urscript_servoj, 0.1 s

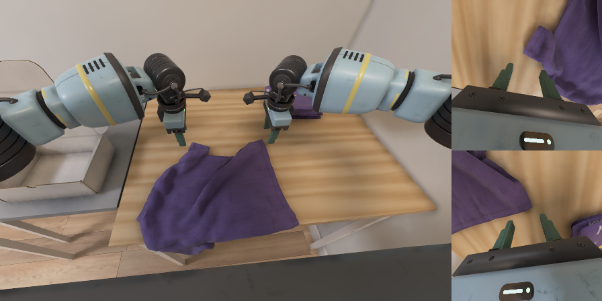R joints 117 33 -99 85 -92 79 -38, 587 -187 67, 7 0 -100, 100 0 7, 53. L joints 112 21 -88 79 -99 87 -31, 589 96 83, 8 1 -100, -100 -1 -8, 55. Torso joints 398. Base. Head -5 52. Camera 192 -7 495, 61 -5 -79, -9 -100 0
servoj([2.0426, 0.5724, -1.7212, 1.4751, -1.6139, 1.3726, -0.6620]) # right
rq_move(131) # right
servoj([1.9528, 0.3596, -1.5367, 1.3828, -1.7355, 1.5167, -0.5388]) # left
rq_move(128) # left
set_torso([0.398])
set_base([0.000, 0.000, 0.0000])
set_head([-0.0880, 0.9075])

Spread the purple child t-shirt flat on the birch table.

servoj([2.0435, 0.5885, -1.6370, 1.5009, -1.6514, 1.4355, -0.6529]) # right
servoj([1.9857, 0.3667, -1.5027, 1.4065, -1.7435, 1.5518, -0.5271]) # left
set_torso([0.373])
